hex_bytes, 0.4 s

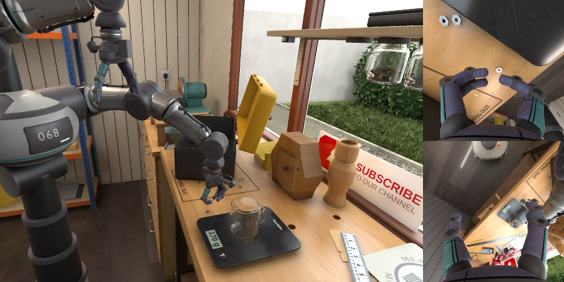R -183 104 510, 0 100 0, 46 0 89, 83, tips 0 -50 96, 8 49 97, -8 49 97. L 17 428 614, 0 100 0, -69 0 -72, 12, tips 0 12 84, 8 -11 85, -8 -11 85. Camera 462, 1 37 93, 100 -3 0

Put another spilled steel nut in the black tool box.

8008008008008008000008008008008008008008008008007B78818E3801800D5AD9C800800800800800800800800800
